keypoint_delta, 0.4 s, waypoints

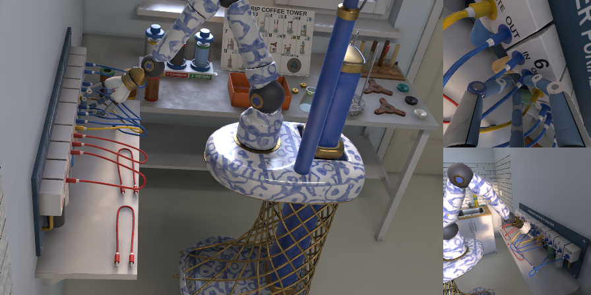R -271 1065 1576, -74 66 -8, -43 -38 82, 25, tips 0 -19 147, 19 11 147, -17 10 147. Base. Camera 1253, 9 59 80, 99 -14 0

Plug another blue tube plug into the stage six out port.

R500488504511509497513517490t500499500i496497499m501500500 B500500500
